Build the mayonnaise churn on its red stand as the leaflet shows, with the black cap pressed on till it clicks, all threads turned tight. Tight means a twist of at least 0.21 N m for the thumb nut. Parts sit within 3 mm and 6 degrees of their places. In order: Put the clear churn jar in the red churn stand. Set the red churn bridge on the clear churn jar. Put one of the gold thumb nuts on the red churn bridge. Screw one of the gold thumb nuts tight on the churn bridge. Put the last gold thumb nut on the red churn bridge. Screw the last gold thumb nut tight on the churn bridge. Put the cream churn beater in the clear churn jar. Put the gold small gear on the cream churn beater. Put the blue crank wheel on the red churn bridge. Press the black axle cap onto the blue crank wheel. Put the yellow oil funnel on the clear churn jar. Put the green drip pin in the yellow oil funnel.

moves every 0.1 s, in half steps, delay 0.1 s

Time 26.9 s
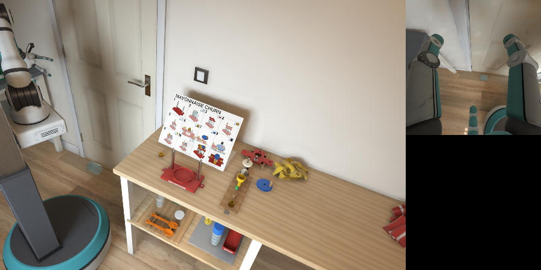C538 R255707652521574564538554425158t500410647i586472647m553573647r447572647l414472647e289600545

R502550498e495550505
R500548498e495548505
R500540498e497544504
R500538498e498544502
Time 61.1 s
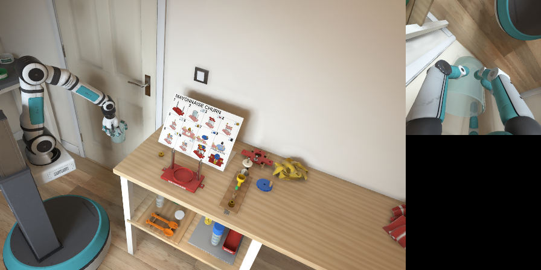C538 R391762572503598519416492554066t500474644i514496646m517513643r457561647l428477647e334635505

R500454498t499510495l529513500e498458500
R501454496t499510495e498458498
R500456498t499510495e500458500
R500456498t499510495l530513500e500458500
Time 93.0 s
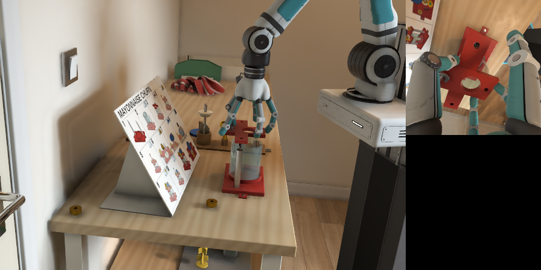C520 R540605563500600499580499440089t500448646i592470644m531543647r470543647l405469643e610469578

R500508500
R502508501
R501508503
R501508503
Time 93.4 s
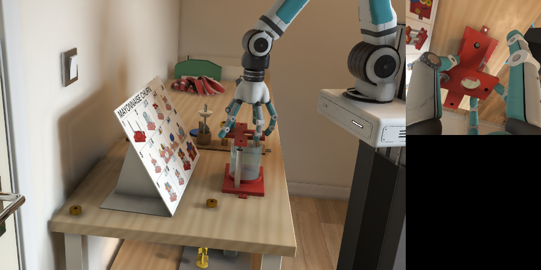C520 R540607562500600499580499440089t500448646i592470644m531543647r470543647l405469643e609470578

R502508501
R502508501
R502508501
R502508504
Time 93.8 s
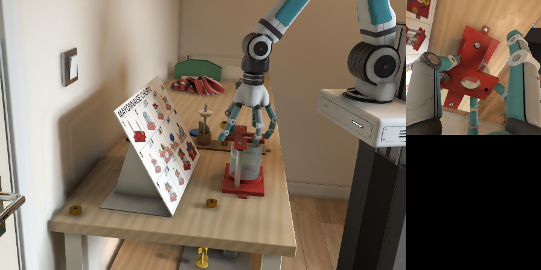C520 R540610562500600499580500440089t500448646i592470644m531543647r470543647l405469643e606470577

R502506504
hold
R502498501
hold
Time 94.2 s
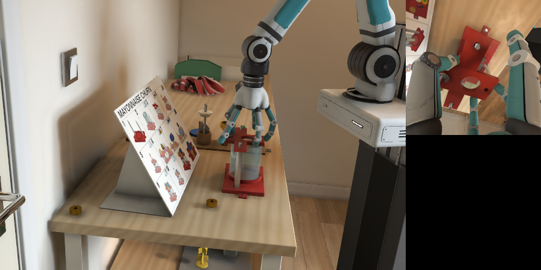C520 R540611562500600499580500440089t500448646i592470644m531543647r470543647l405469643e605471577

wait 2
R503496502
R503496502500502500500
R502498501t500511498m491491498r509492498l496499497
R501498503t500504500m497497500r503497500l499500499
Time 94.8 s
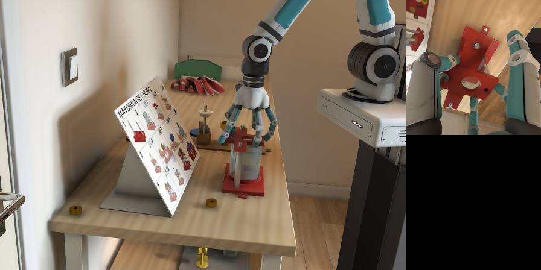C520 R541611562500600499580500440089t500448646i592470644m531543647r469543647l405469643e606471577

Rt500499500m500501500r500501500l499500500
hold
Rt500499500m500501500r500501500
hold
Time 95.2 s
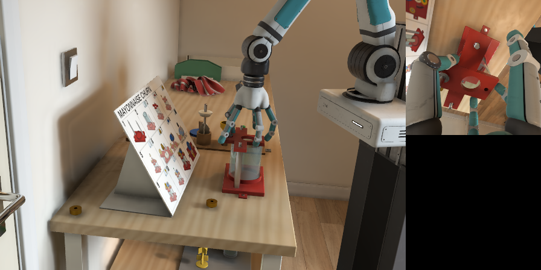C520 R540611562500600499580500439093t500446647i592470644m532544647r468545647l405469643e605471577

Rt500497500i504499498m502502500r498502500l496499498
Rt500493500i510497494m504505500r496505500l492497495
Rt500491500i512496492m505506500r495506500l489496492
Rt500495500i511497492r497504500l492497494
Ri511497492l494498495
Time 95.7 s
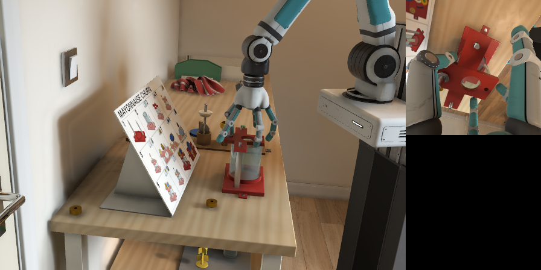C520 R540611562500600499580500439107t500438647i601467638m536549647r464550647l397466637e606471577

Ri509497493l495499496
Ri506498495
Ri503499497
Rl496499496
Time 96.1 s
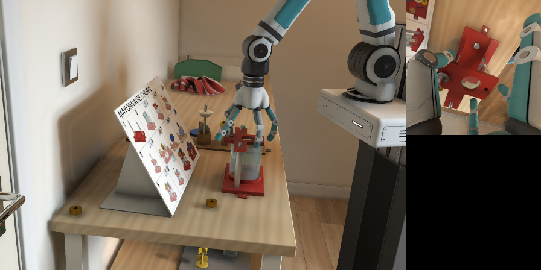C520 R540611562500600499580500439109t500438647i611464631m537551647r464550647l392465634e606471577

Rl496499496
Ri503499497
Rl498499498
hold
Ri502499498
R502496501l496499496
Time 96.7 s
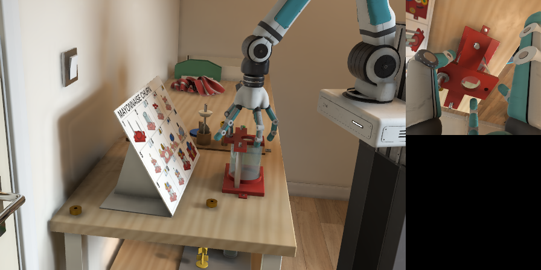C520 R540611562500600499580500439109t500438647i612464630m537551647r464550647l391465633e606471577

R502480501
R502464501
R502458504l498499498
R502460504
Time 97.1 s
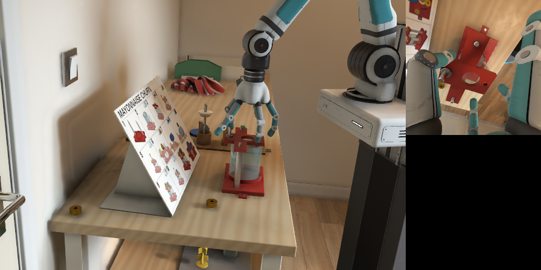C520 R540606562499600499580500439109t500438647i613463629m537551647r464550647l391465633e609470578

R501474503
Rl496499496
hold
hold
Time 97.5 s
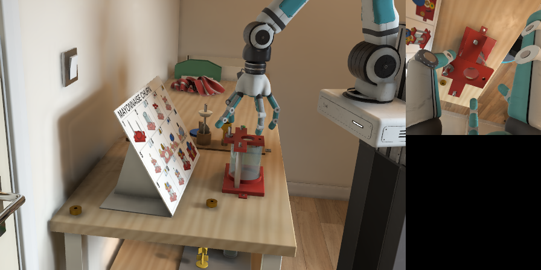C520 R541602562500600499580500439109t500438647i613463629m537551647r464550647l391465633e613469578

hold
Rt500496501i496502504m502503501r497503501l500499500
Rt500487502i488504510m508510501r492510501l509502506
Rt500479501i479507515m513517501r487517501l518506512
Rt500480500i477507514m513518499r487518499l521507512
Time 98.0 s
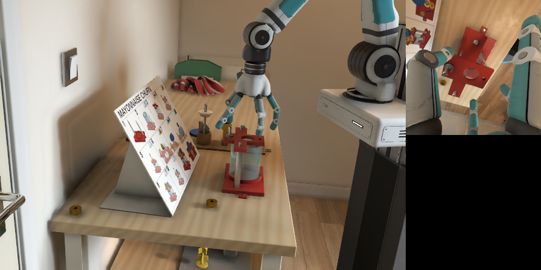C520 R541602562500600499580500439126t500428649i606466635m542557648r459557648l396466637e613469578

Rt500488499r491513498
Rt500492498
Ri497501501
Rt500498499
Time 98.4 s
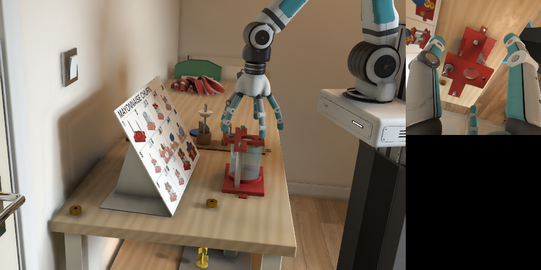C520 R541602562500600499580500439158t500410647i586472647m552572647r447573647l414472646e613469578

Rt500503500i498501500m500499499r501499500l502501500
R500494500500498500500t500507500i495502500m497497499r503496500l506502500
R499488497t500509500i492503500m496494500r505493500l508503500
R497482494500496500500t500510500i491503500m494493500r505492500l509503500
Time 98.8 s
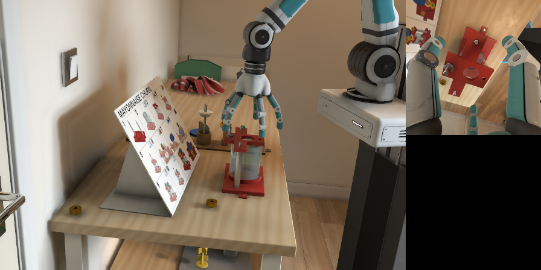C520 R540601562500600499580500440152t500416647i580474647m550568647r451568647l420474647e614469578

R494480490500494500500t500509500i490503500m494492500r506492500l509503500
R490480485500492500500t500507500i490503500m494491500r506492500l510503500
R487480479500490500500t500505500i490503500m494491500r506491500l510503500
R483480469500488500500t500505500i490503500m494491500r506491500l511503500
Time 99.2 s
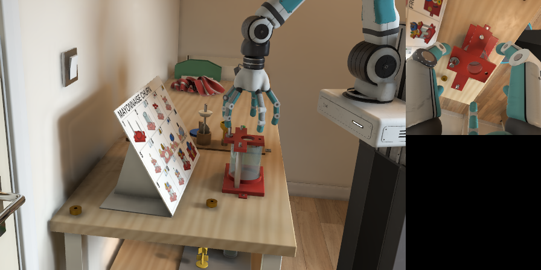C520 R538596558500600499583500445128t500427647i568478647m542558647r458558647l432478647e614469578

R481482466500486500500t500506500i490503500m493491500r506491500l511503500
R480486463500484500500t500507500i490503500m493491500r506491500l511504500
R478490462500484500500t500508500i490504500m493491500r507491500l511504500
R479494460500484500500t500508500i489504500m493491500r507491500l511504500
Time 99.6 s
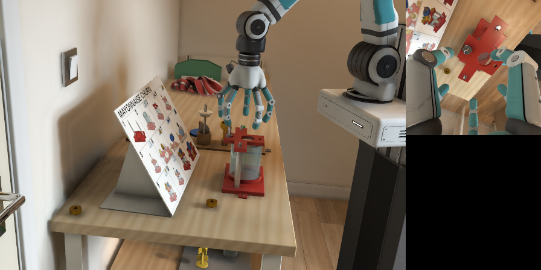C520 R534594550500600500589500455105t500435647i556482647m534547647r465547647l445482647e611469576

R478496462497484501500t500508500i489504500m493491500r507491500l511504500
R478500462497484501500t500508500i489503500m493490500r507491500l511504500
R478504462500484500500t500509500i489503500m493490500r507491500l511503500
R478506462500484500500t500510500i489504500m493490500r507490500l511503500
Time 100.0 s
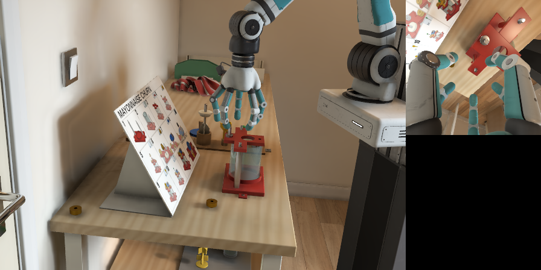C520 R529594541500600500594500466080t500446647i543486647m526536647r474536647l458487647e605471572

R478510462499484502500t500510500i489504500m493491500r507490500l511503500
R480514463499484502500t500511500m497495500r504495500l505502500
R481518466500484500500t500511499i494502499m497495499r503495499l506502499
R483520467500484500500t500511500i495501500r502497500
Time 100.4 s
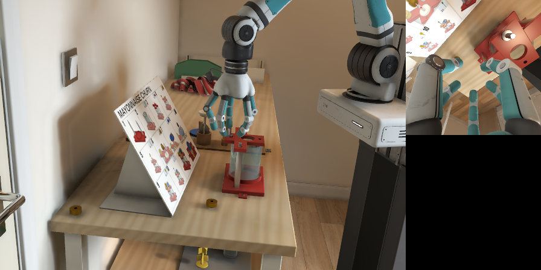C520 R524597532500600500597500477057t500459647i533490647m520527647r480528647l467489647e598474567

R483524469500486500500t500506500i497501500m498498500r502497500l503501500
R484528472499486502500t500505500
R486530473497486501500i497501499m498498500r502497499l502501500
R486534476498488499500t500506498i492503497m495493497r505493497l508503497
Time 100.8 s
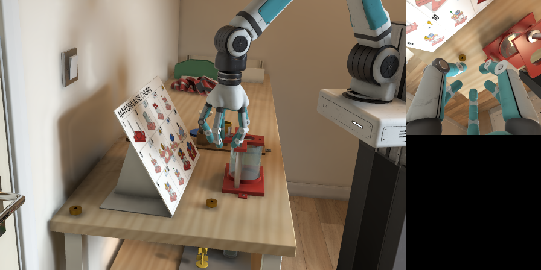C520 R520603526500600500599500488047t500467647i529490647m518525647r482525647l470490647e592478563

R487536479500488500500t500501500i499500500m500499500r500500499l501500500
R491538481499488502500t500501501i502499501m502502501r499502501l498499501
R491540483499488502500t500499501
R494542487500490500500r499502501
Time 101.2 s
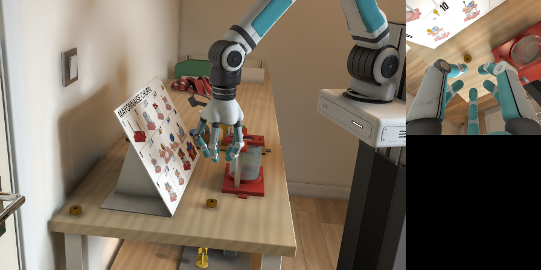C520 R517612521500600500600500497045t500469647i528491647m518524647r483524647l471491647e585483558

R493542489500490500500l499500500
R494542490499490502500i501500500
R497544494499492502500
R498544496499494502500
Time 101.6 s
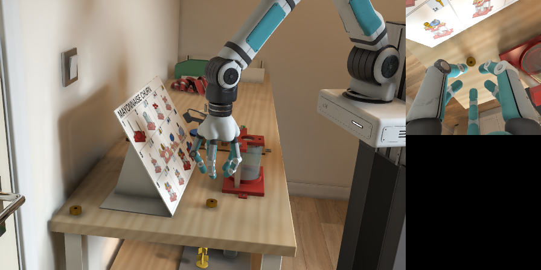C520 R516622518500600500600500504046t500469647i529490647m518525647r482525647l471490647e580488554

R498542496500494500500
R499538497500494500500
R500534500
R502528501499496502500
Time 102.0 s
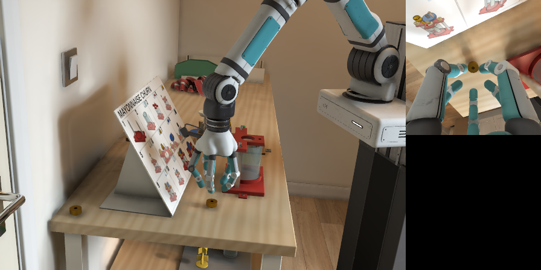C520 R515631517500600500600500508046t500469647i529490647m518525647r482525647l470490647e575493551

R502522501
R502516501
R501510503
R501504503
